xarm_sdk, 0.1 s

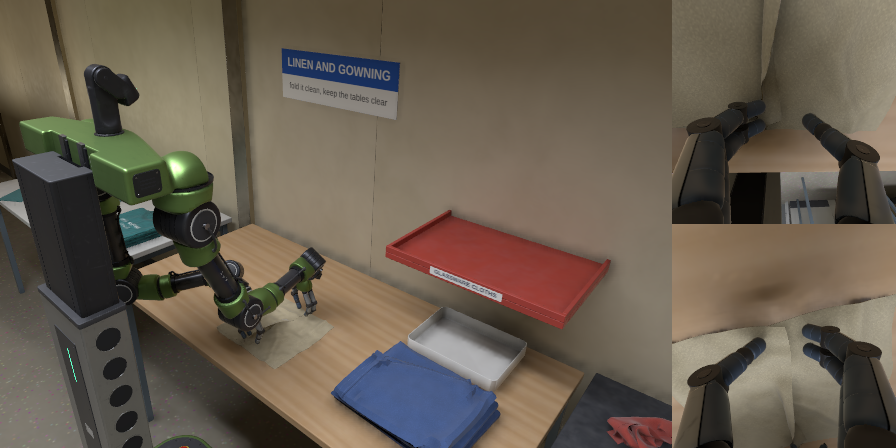R 585 -101 29, 2 -6 -100, -13 -99 5, 39, tips 0 -29 145, 12 28 147, -12 28 146. L 344 -95 36, 0 -6 -100, -2 -100 6, 40, tips 0 29 146, 12 -28 147, -12 -28 147. Base. Camera -503 -1209 1107, 68 60 -43, 66 -75 1
right.set_servo_cartesian([585.0, -101.4, 28.6, 176.9, -1.6, -7.6])
right.set_gripper_position(265)
right.move_thumb(0.0, -28.5, 145.2)
right.move_index(11.5, 27.7, 146.6)
right.move_middle(-11.5, 28.0, 146.2)
left.set_servo_cartesian([344.0, -94.9, 36.0, 176.4, -0.1, -1.2])
left.set_gripper_position(267)
left.move_thumb(0.0, 28.9, 145.7)
left.move_index(11.5, -27.9, 146.9)
left.move_middle(-11.5, -27.7, 146.6)
base.move(0.0, 0.0, 0.0)

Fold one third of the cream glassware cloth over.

right.set_servo_cartesian([586.0, -100.4, 22.8, 178.4, -1.3, -6.1])
right.set_gripper_position(267)
right.move_thumb(0.0, -28.4, 145.2)
right.move_index(11.5, 28.2, 146.0)
right.move_middle(-11.5, 28.1, 146.2)
left.set_servo_cartesian([344.8, -93.7, 31.5, 178.9, 0.0, -1.2])
left.set_gripper_position(269)
left.move_thumb(0.0, 29.7, 145.1)
left.move_index(11.5, -27.8, 147.0)
left.move_middle(-11.5, -27.5, 146.5)
